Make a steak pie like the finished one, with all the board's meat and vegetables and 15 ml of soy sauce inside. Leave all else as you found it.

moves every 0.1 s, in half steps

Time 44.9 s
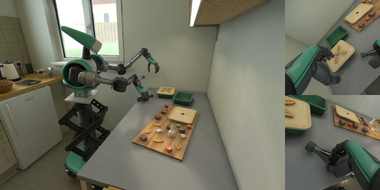C521 R506632567515598512563500423030t516527623i521573625m504571624r487571621l473574609e460576499 L525576609500600500416500554062t514492624i521415625m504415625r487414621l472412610e442578642

R499464502e506480496
R498464499e506478496
R498476499
R500488500
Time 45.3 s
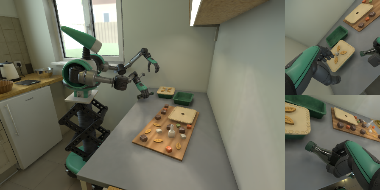C521 R506626567515598513563500422030t516527623i521573625m504571624r487571621l473574609e461573498 L525575609500600500416500554062t514492624i521415625m504415625r487414621l472412610e442577642

hold
hold
Rt500527491r500495499
Lt500502501i500497501m500499501r500501500
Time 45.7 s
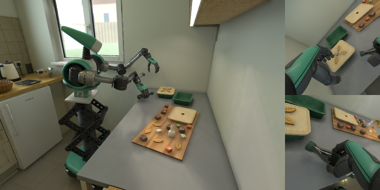C521 R506626567515598513563500422030t516527624i521572625m504571624r487570621l472574609e461573498 L525575609500600500416500554062t514492624i521415625m504415625r487414621l472412610e442578642

Lt500508501i501490501m500493501r501515496l501507501
Lt501515500i502487501m501486501r501535481l504531495
Lt501517498i503484498m502482500r502543458l507548474
Li502489498m502485499r503530454l505540454
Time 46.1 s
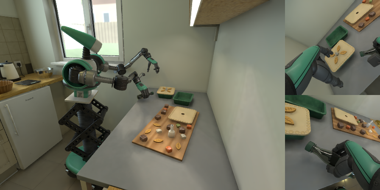C521 R506626567515598513563500422030t516526624i521572625m504571624r487570621l472574609e461573498 L525575609500600500416500554095t515508624i523398626m505399626r489456592l478454596e442578642

Lt500506498r502512468l502518459
Ll500501475
Ll500499494
Lr500499496l501499496
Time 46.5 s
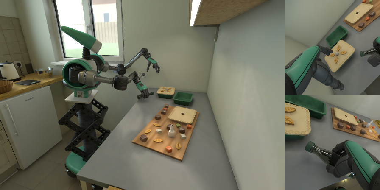C521 R506626567515598513563500422030t516526624i521572625m504571624r487570621l472574609e461573498 L525575609500600500416500554096t515512623i524394624m506393625r490461570l479462562e442578642

Lr500499496
R498494499 L498496499t500492501i500506501m500503500
R498474499 L496476494500504500500t500486501i500511501m500509500l500500499
R497450496502500496500 L492456485500510500500t500483501i500514501m500512500
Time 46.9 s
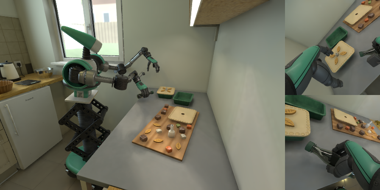C521 R506622567516598513563500422030t515526624i521572625m504571624r487570621l472574609e462572498 L525572608500600500417500555086t515502624i524403625m506399625r490460566l479461560e443577641

R492440489508498488500 L485458468500522500500t500487500i500512500m500512500
R489442481515496483500 L479472453500532500500t500493500i500510500m500512500
R487456473521496477500 L476486445500536500500t500496500i500504500m500505500
R486472470523496473500e499498430 L475496443500538500500i500503500m500505500
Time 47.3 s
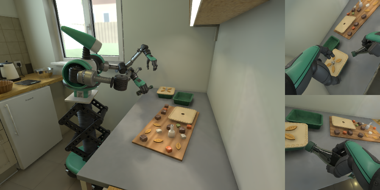C521 R504612563530592525565500424030t515526624i521572625m504571624r487570621l472574609e463570488 L521567598500600500432500573065t515492624i524413625m506411625r490460566l479461560e446574638

R486486470523496473500e496502433 L474498444500538500500m500503500
R487490473523496472500 L476498445500538500500
R485494472523496472500 L476500445500538500500m500502500
R486492470523496473500 L474498444500538500500e511492483
